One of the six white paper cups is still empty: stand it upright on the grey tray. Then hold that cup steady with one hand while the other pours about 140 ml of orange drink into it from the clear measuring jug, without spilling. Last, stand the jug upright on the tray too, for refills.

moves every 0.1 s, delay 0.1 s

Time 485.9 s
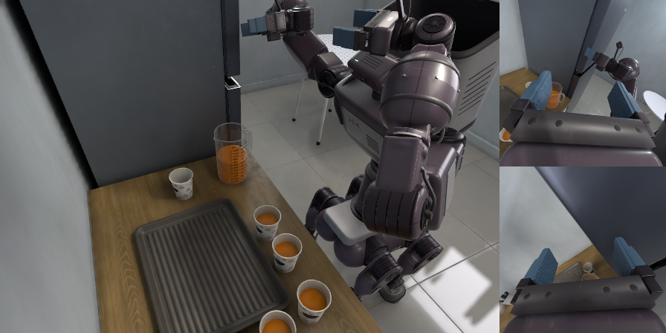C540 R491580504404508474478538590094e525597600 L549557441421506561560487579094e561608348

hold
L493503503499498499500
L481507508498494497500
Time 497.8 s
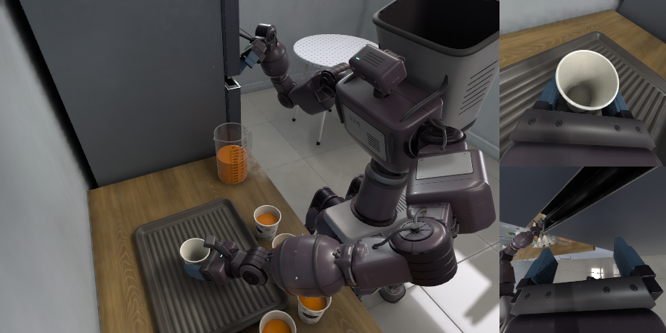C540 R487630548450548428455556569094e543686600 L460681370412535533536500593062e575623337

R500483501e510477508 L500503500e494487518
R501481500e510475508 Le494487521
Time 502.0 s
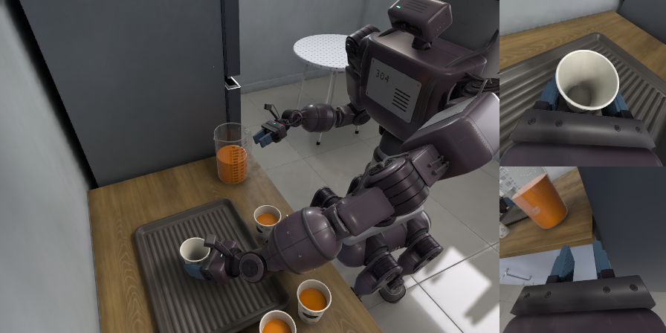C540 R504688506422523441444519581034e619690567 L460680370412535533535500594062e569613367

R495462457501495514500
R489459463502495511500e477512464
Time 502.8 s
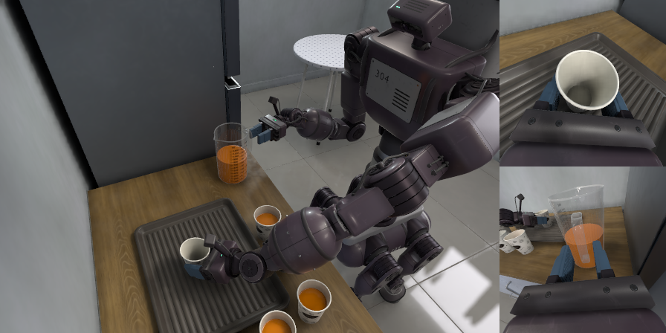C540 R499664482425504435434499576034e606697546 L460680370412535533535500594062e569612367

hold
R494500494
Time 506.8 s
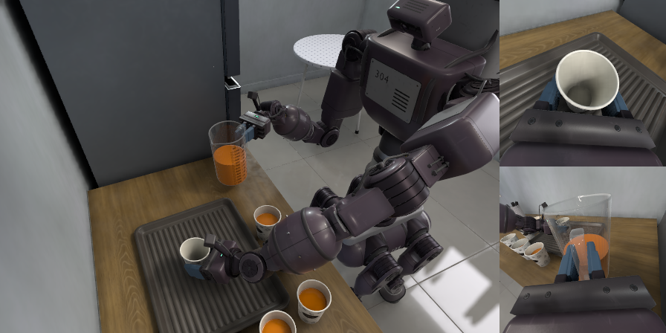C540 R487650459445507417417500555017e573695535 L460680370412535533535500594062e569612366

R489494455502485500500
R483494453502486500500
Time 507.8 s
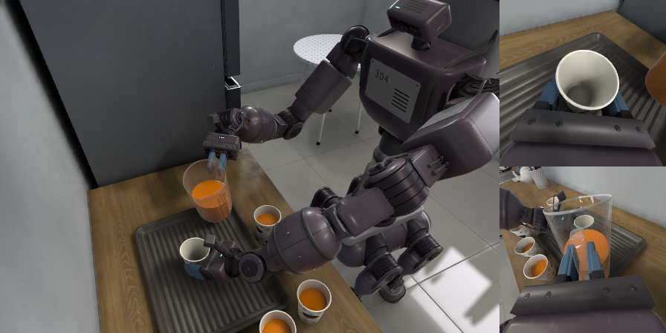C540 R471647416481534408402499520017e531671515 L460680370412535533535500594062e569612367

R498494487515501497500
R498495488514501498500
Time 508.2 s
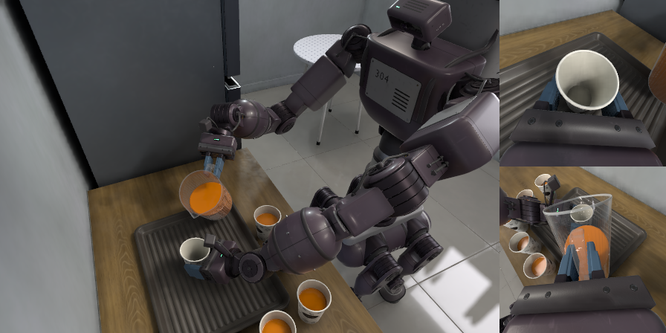C540 R470646410482556419402498520017e523661509 L460680370412535533535500594062e569612367

R498497492509500498500
R500498493508500498500
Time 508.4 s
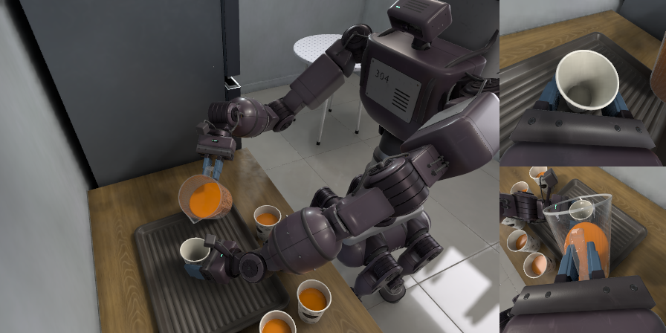C540 R469646408484562424402498520017e521657506 L460680370412535533535500594062e569612367

R500497494507500498500
R500498496506500499500
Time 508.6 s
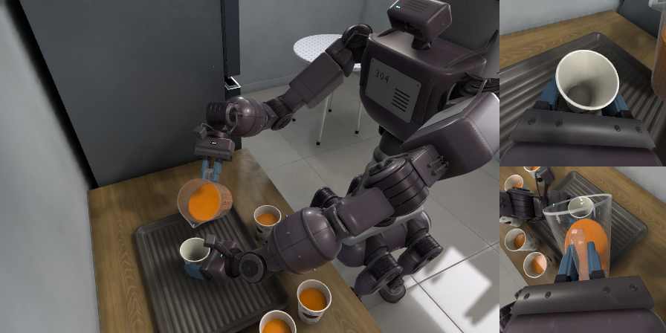C540 R469646406485568428402499520017e519653504 L460680370412535533535500594062e569612367

R499498497505500499500
R500498499
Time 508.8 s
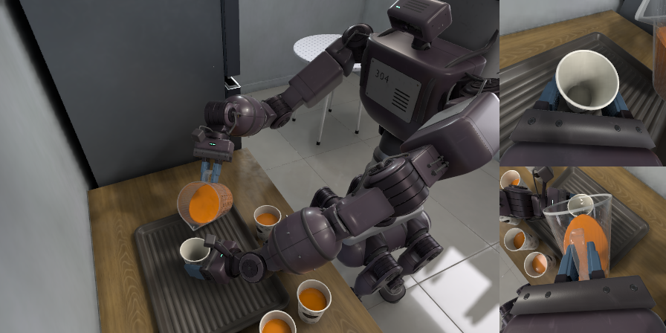C540 R469646405486571431402499520017e518651502 L460680370412535533535500594062e569612367

R500496499501500500500
hold
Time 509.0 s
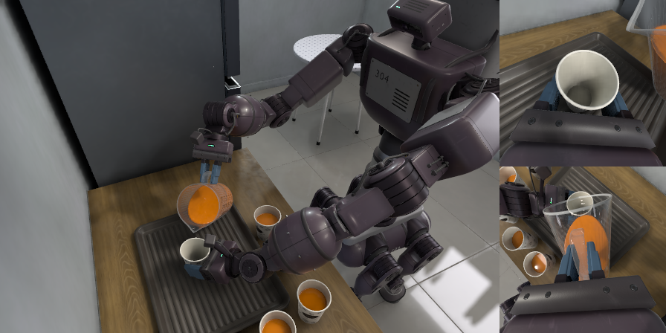C540 R468647404486573433402499520017e518649501 L460680370412535533535500594062e569612367

R501497501
hold
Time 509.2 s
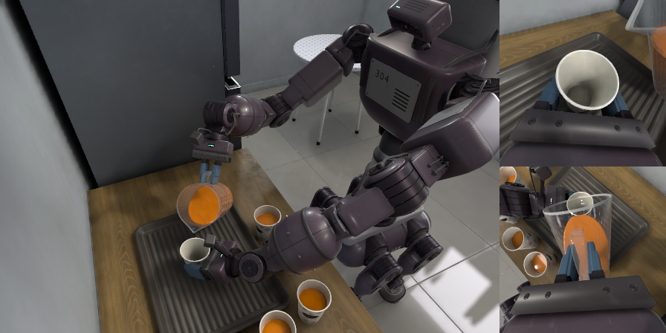C540 R468646404486574434402499520017e517649501 L460680370412535533535500594062e569612367

hold
R501497501500500500500
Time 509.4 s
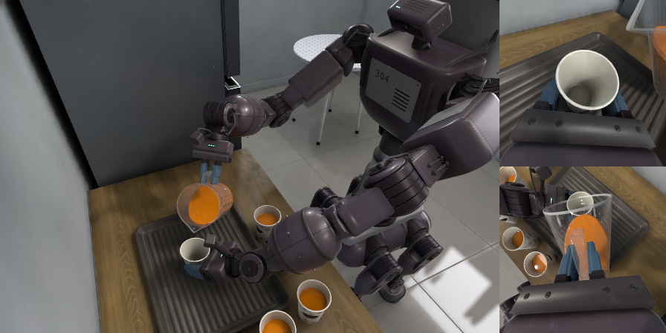C540 R469647404486574434402499520017e517649501 L460680370412535533535500594062e569612367

hold
hold
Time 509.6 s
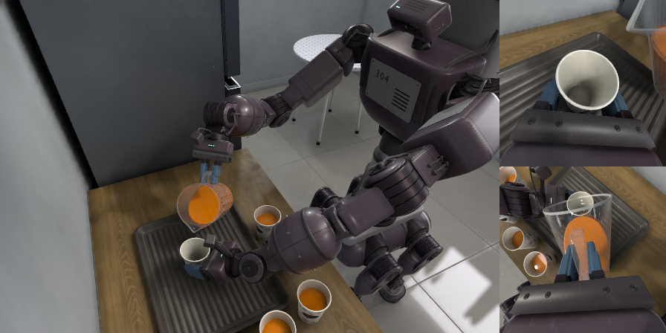C540 R469647404486574434402499520017e517649501 L460680370412535533535500594062e569612367

hold
hold
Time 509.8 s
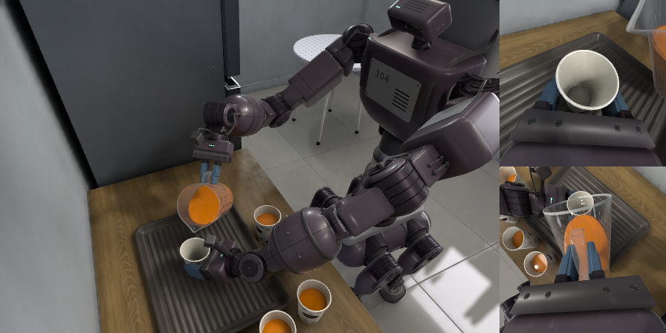C540 R469647404486574434402499520017e517649501 L460680370412535533535500594062e569612367

hold
hold
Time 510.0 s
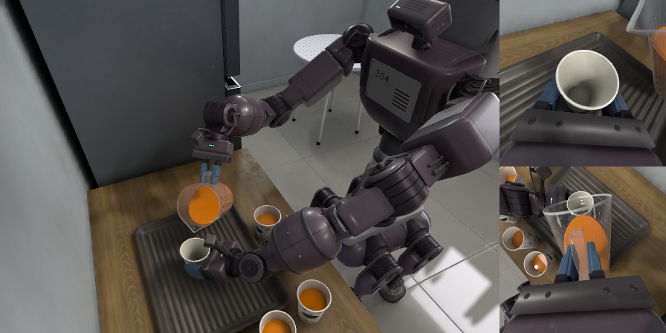C540 R469647404486574434402499520017e517649501 L460680370412535533535500594062e569612367

hold
hold
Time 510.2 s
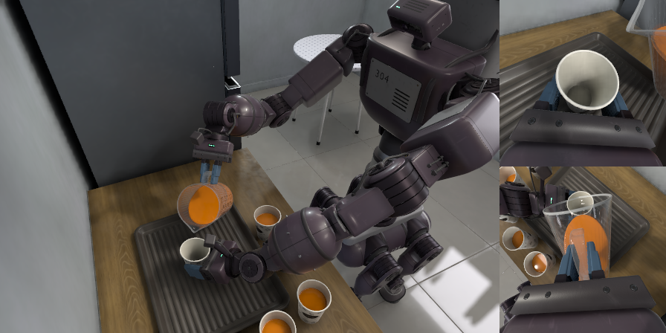C540 R469647404486574434402499520017e517649501 L460680370412535533535500594062e569612367

hold
hold
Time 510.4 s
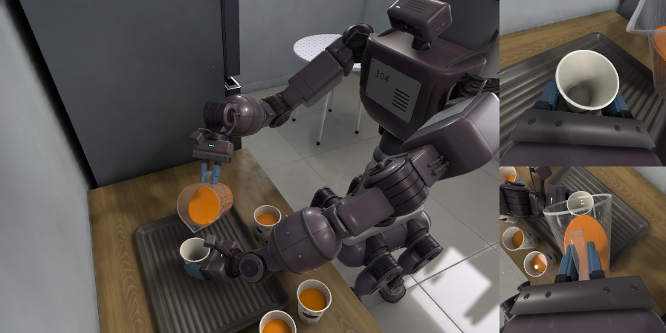C540 R469647404486574434402499520017e517649501 L460680370412535533535500594062e569612367

hold
R501499499503501499500 L500501500
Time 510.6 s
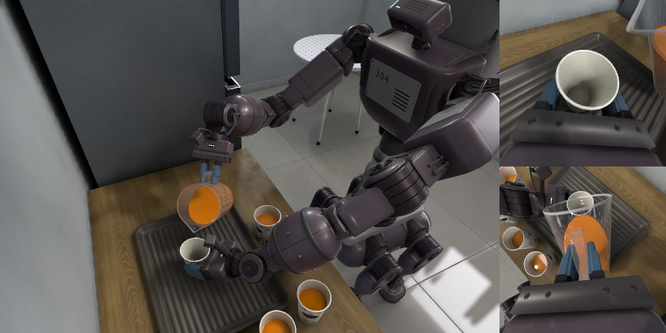C540 R469647404486574434402499520017e517649501 L460680370412535533535500594062e569612367

R502501498507501498500 L500503500
R502502497508500498500
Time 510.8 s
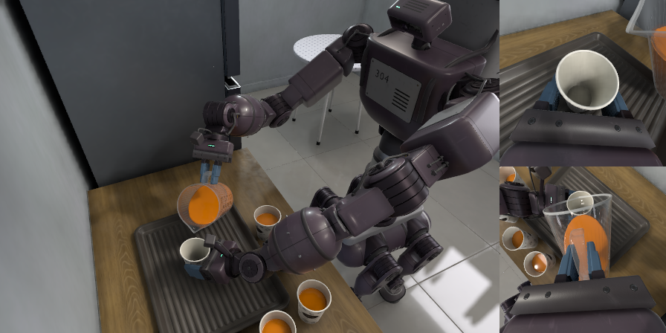C540 R469647404486575435402499520017e517649500 L460681370412535533535500594062e569613367

R501501496507500499500
R500500497506500499500 L501501501
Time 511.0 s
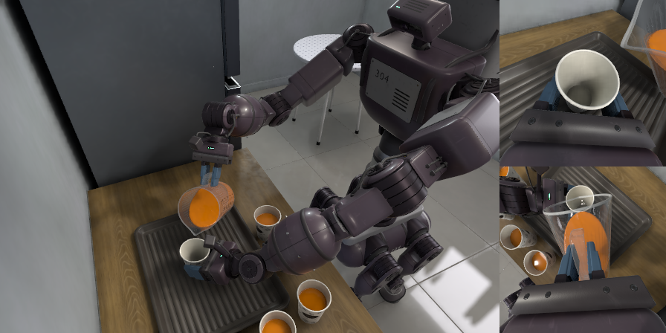C540 R469648404487579440402500520017e517646499 L460681370412535533535500593063e569613367

R500498498505500499500
R500497499504500499500
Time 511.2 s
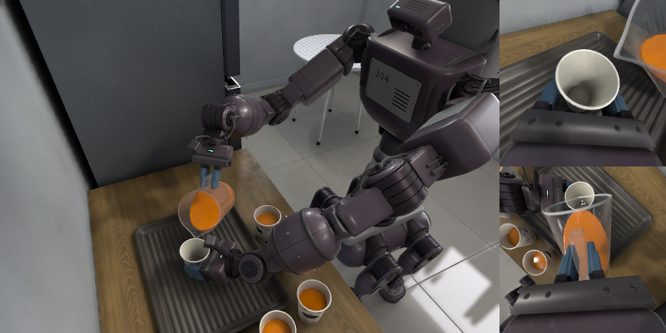C540 R469649403488582444402499520017e516644497 L460681370412535533535500594063e569613367

R500495499503500500500
R500494499503500500500
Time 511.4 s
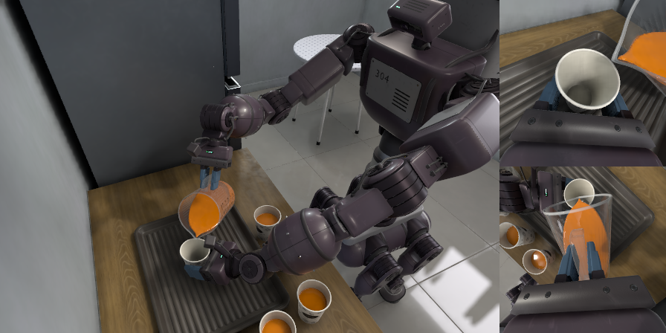C540 R469649402489584446402500520017e516642496 L460681370412535533535500594063e569613367

R500495500
R500495499502500500500
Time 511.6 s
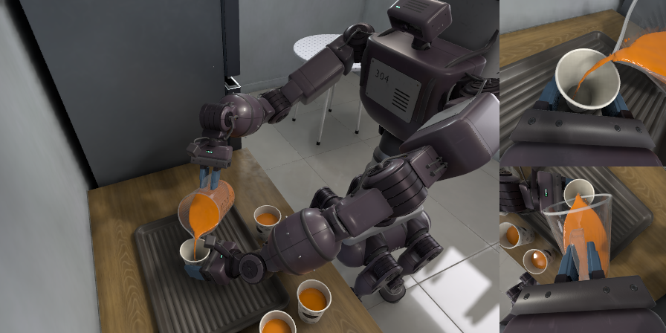C540 R469648402489585448402499520017e516641495 L460681370412535533535500594062e569613367

R500495499502500500500
hold
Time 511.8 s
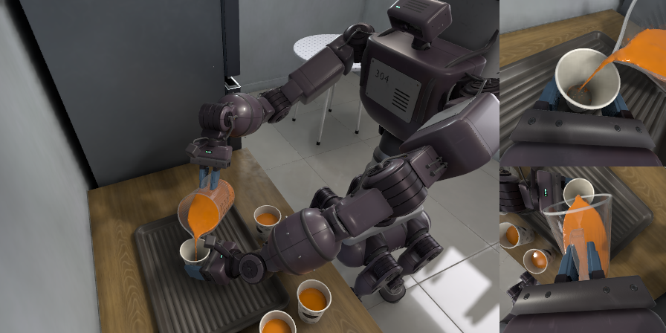C540 R468648402489585449402499520017e515640494 L460681370412535533535500594062e569613367

hold
hold
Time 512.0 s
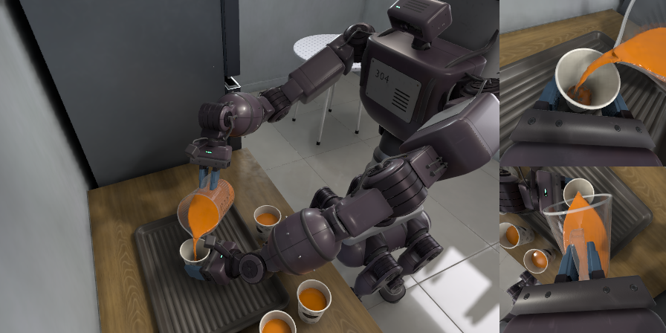C540 R468648401489586450402499520017e515639493 L460681370412535533535500594062e569613367

R501496501501500500500
hold
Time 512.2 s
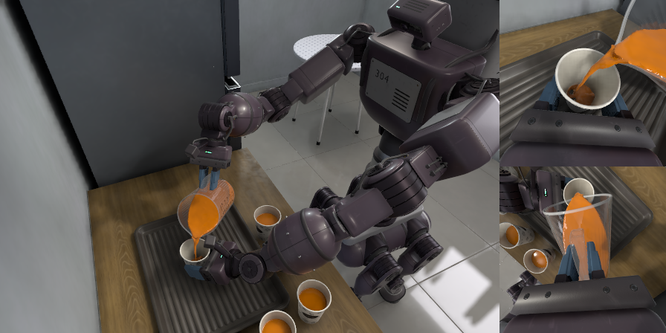C540 R468648401489586450402499520017e515639493 L460681370412535533535500594062e569613367

R500496500501500500500
hold
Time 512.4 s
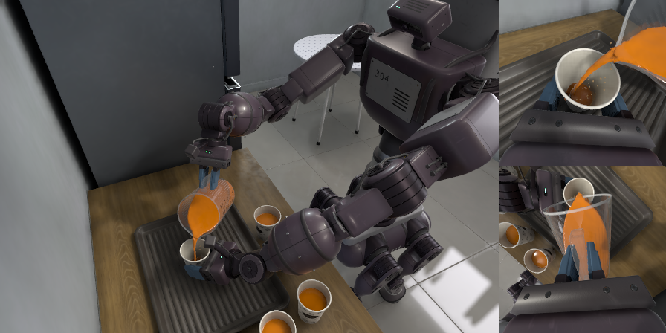C540 R469647401489586451402499520017e515639493 L460681370412535533535500594062e569613367

hold
hold
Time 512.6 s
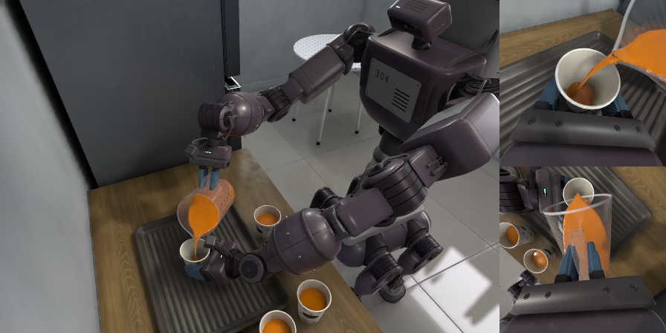C540 R468647401489587451402499520017e515638493 L460681370412535533535500594062e569613367

hold
hold
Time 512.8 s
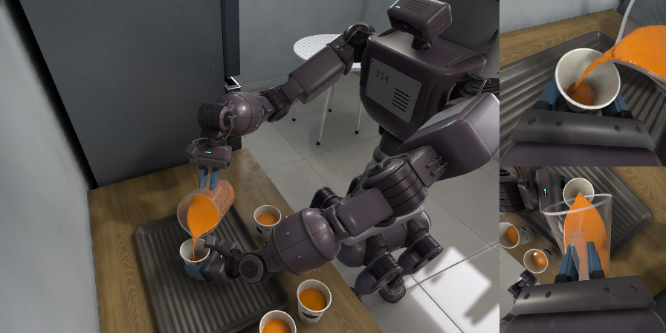C540 R468647401489586451402499520017e515638493 L460681370412535533535500594062e569613367

R502496501
hold
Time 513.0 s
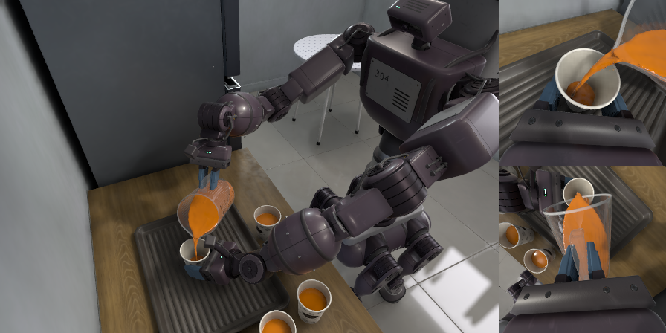C540 R468647401489586451402499520017e515638493 L460681370412535533535500594062e569613367

hold
hold
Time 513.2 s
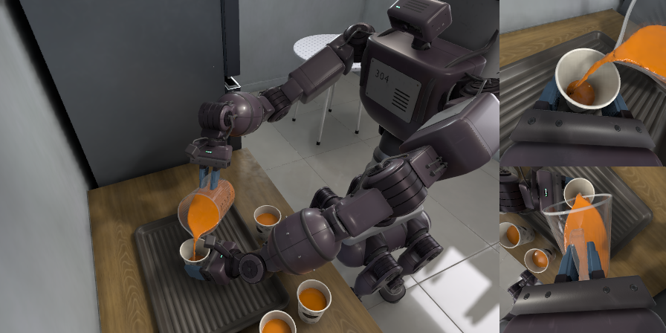C540 R469647401489586451402499520017e515638493 L460681370412535533535500594062e569613367

hold
R500497501
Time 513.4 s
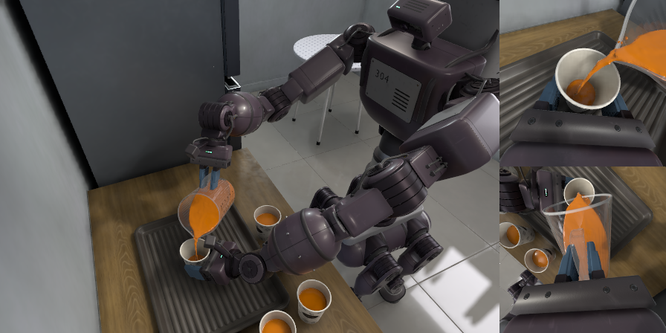C540 R469647401489586451402499520017e515638493 L460681370412535533535500594062e569613367

hold
hold
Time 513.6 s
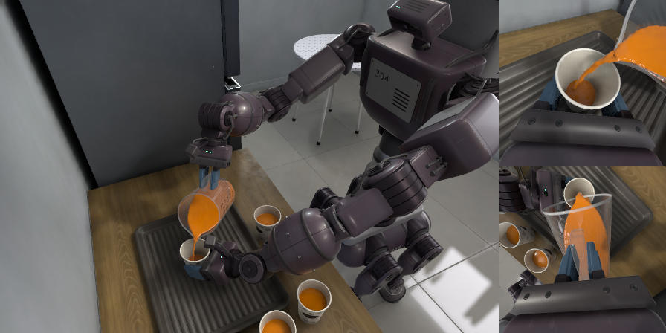C540 R469647401489586451402499520017e515638493 L460681370412535533535500594062e569613367

hold
R501496500501500499500
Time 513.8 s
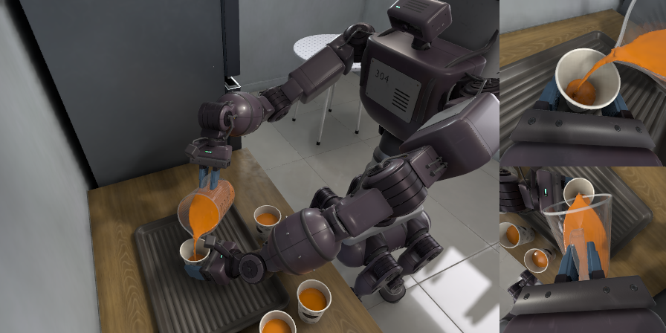C540 R469647401489586451402499520017e515638493 L460681370412535533535500594062e569613367

R501495500502500499500
R501495499502500500500
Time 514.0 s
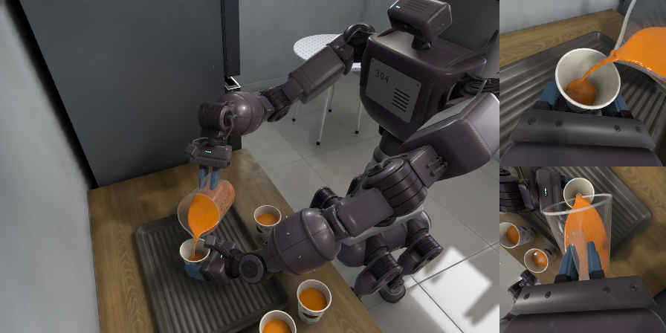C540 R469647401490587451402500520017e515638493 L460681370412535533535500594062e569613367

hold
hold
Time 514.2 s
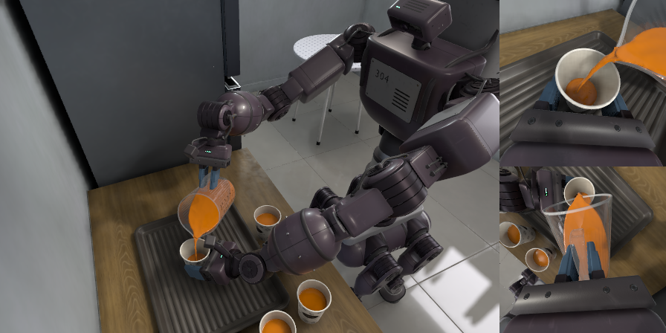C540 R469646401490587453402499520017e515637492 L460681370412535533535500594062e569613367

hold
R500497501
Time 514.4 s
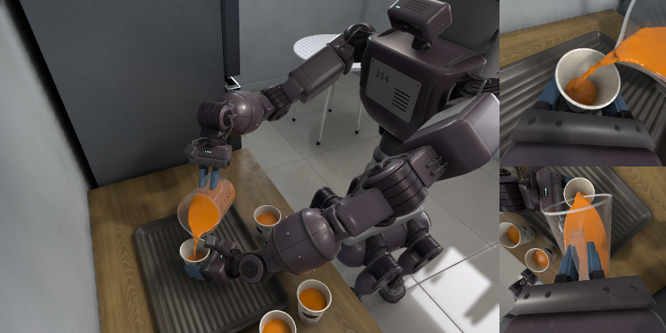C540 R469647401489587453402499520017e515637492 L460681370412535533535500594062e569613367

hold
hold
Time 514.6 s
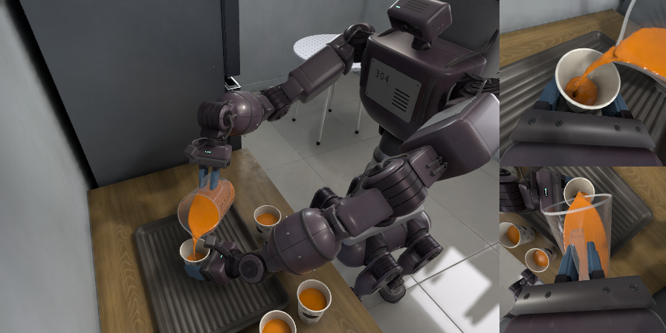C540 R469647401490587453402499520017e515637492 L460681370412535533535500594062e569613367

hold
R501497500501500500500
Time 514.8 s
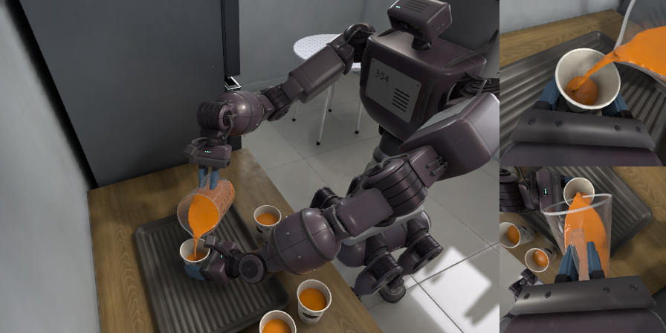C540 R468647401490587453402499520017e515637492 L460681370412535533535500594062e569613367

R501496500502500500500
hold
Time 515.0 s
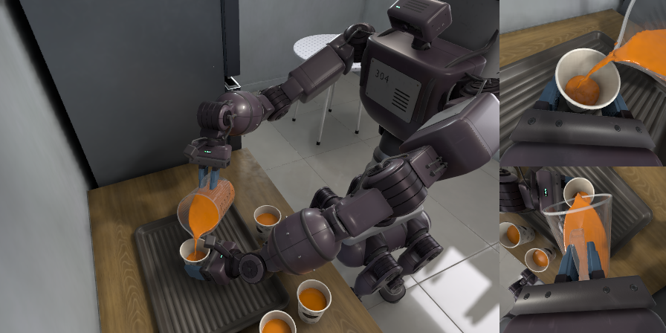C540 R468647401490588453402499520017e515636492 L460681370412535533535500594062e569613367

R500496500501500500500
hold
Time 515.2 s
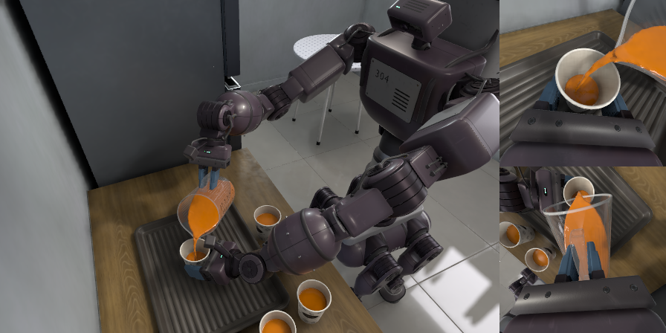C540 R468646401490588454402499520017e515636491 L460681370412535533535500594062e569613367

hold
hold
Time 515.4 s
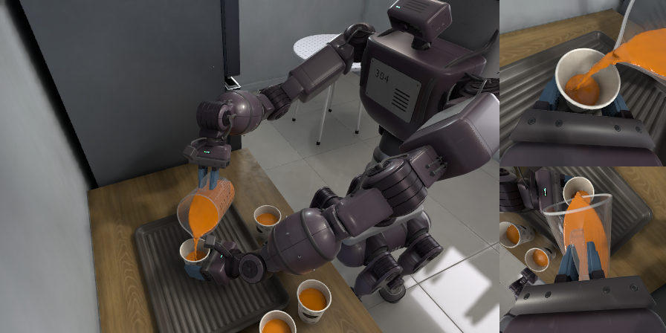C540 R468646400490588454402499520017e515635491 L460681370412535533535500594062e569613367

hold
hold
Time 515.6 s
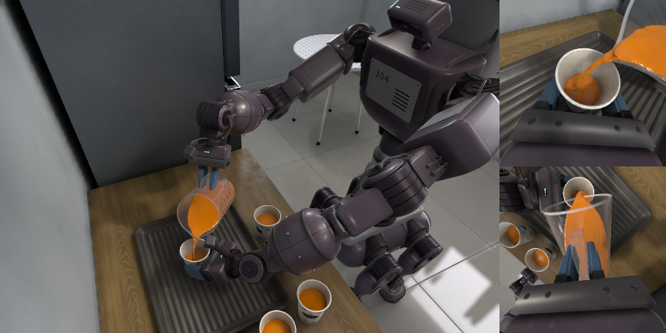C540 R468646400490588454402499520017e515635491 L460681370412535533535500594062e569613367

hold
hold
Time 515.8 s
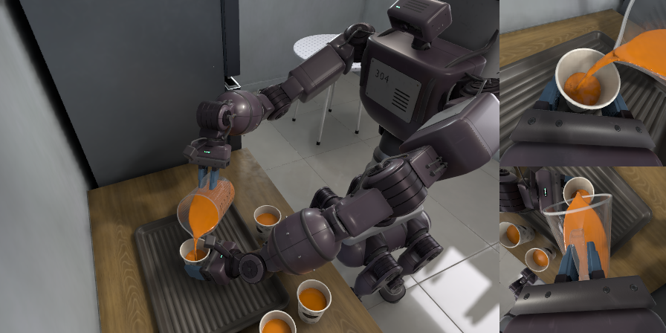C540 R468646400490588454402499520017e515635491 L460681370412535533535500594062e569613367

hold
R501496500501500500500
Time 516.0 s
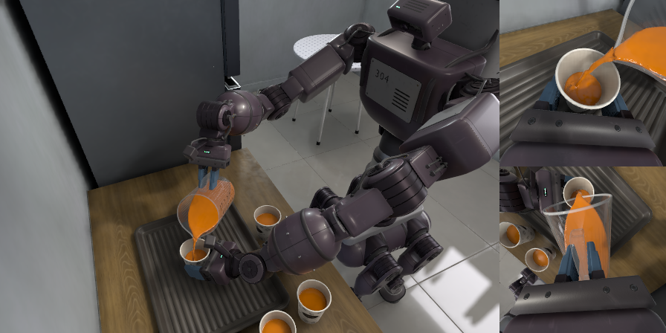C540 R468646400490588454402499520017e515635491 L460681370412535533535500594062e569613367

hold
R501496500501500500500
